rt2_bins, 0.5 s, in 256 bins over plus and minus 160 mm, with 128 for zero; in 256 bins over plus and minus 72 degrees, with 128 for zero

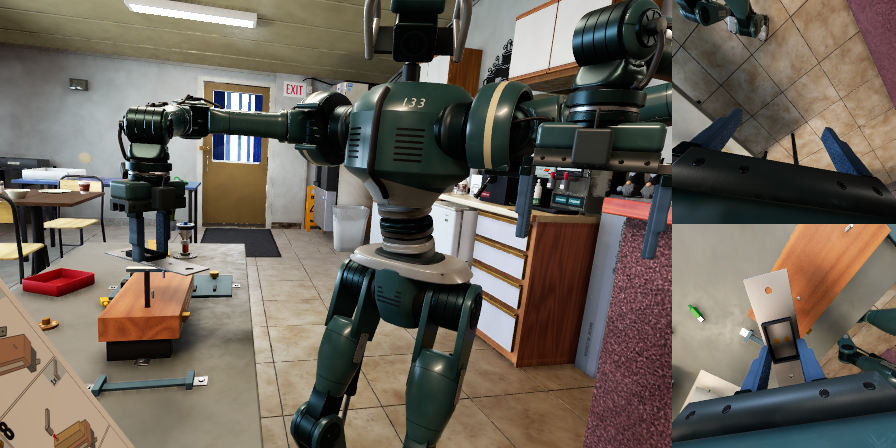R 502 -210 189, 0 0 -100, -99 -17 0, 35. L 328 392 301, 0 0 -100, 0 100 0, 110. Base. Camera 843 443 373, -78 -60 -17, -61 79 7

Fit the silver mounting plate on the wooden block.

0 101 85 126 128 129 80 255 128 128 128 128 128 128 0 128 128 128
